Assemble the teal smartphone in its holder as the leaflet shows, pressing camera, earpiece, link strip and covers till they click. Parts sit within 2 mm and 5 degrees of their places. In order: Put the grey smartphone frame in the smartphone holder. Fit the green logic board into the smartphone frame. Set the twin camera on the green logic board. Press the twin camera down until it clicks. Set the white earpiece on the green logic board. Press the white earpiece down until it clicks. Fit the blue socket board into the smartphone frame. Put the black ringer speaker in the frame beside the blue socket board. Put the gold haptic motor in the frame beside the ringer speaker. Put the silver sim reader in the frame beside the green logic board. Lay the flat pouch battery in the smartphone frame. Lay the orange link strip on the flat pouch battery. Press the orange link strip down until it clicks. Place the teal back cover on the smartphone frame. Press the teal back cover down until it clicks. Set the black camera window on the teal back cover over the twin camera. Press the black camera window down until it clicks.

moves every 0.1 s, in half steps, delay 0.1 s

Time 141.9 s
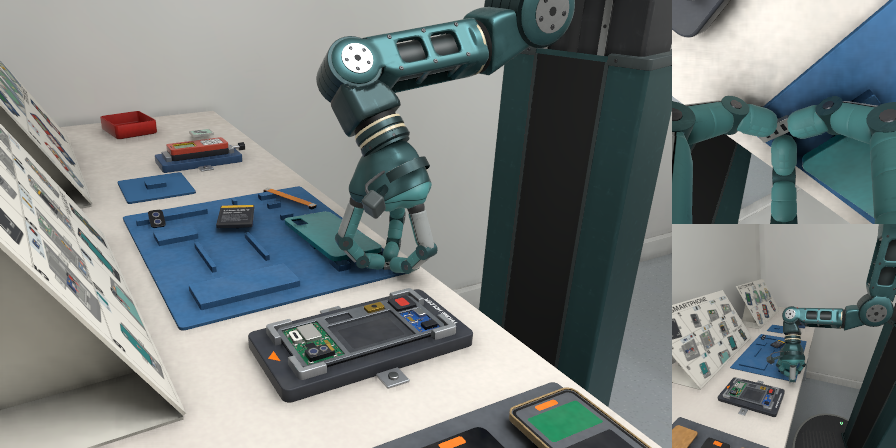C524 R518596422500600501430500571011t500485636i510506636m487507637e564523461

Ri498499499
Ri499499500
hold
hold
R500486500
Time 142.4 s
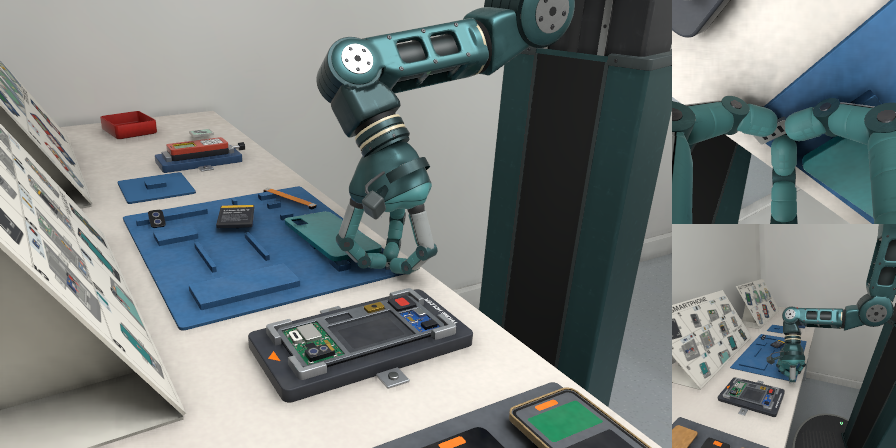C524 R518596422500600501430500571010t500485637i509505635m487507636e564523461

R498470495501498502500
R485458465503494503500t500504497m504497497
R467456431505488506500
R453470400508484508500
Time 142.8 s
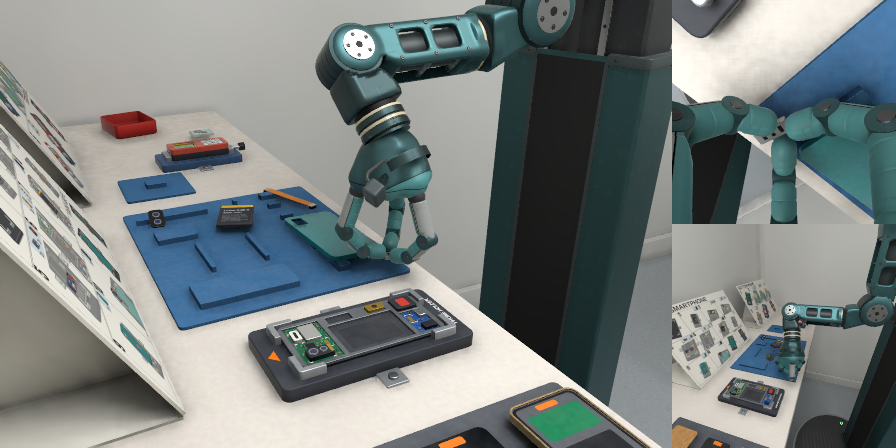C524 R516590418498600502428497569010t500485637i509505635m487507636e560523459

R447488386510482509500
R444500380510482509500i500499500m504497497
R448504388508482508500
R460514415504488505500
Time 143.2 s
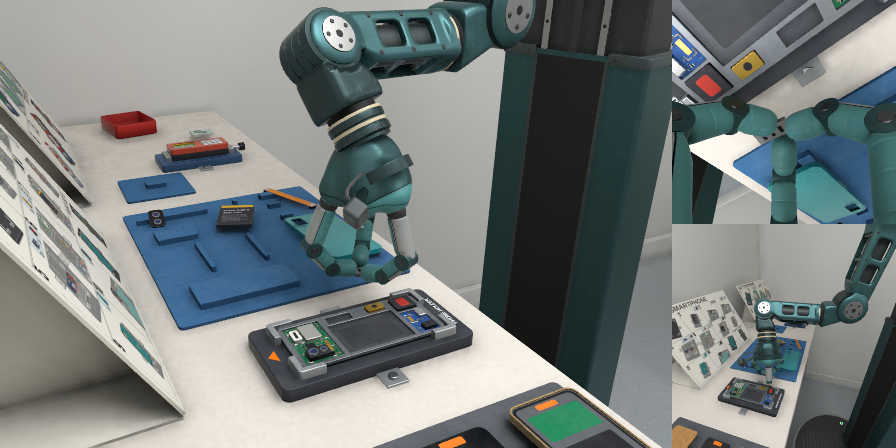C524 R506588395491599509420488559010t500485637i509505635m487507636e543519443

R476522447502494504500m504496497
R491518480m504496497
Rm504496497
R499500503i501500501m503497498
